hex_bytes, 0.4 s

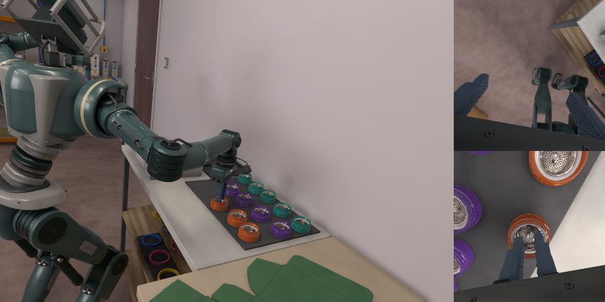R 45 454 915, 0 100 0, -41 -1 -91, 16. L -670 198 1382, 0 100 0, 90 0 -43, 110. Base. Camera 499, 4 30 95, 99 -15 0

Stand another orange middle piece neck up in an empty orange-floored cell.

804800848800800800B1A800800800800800800000800800800
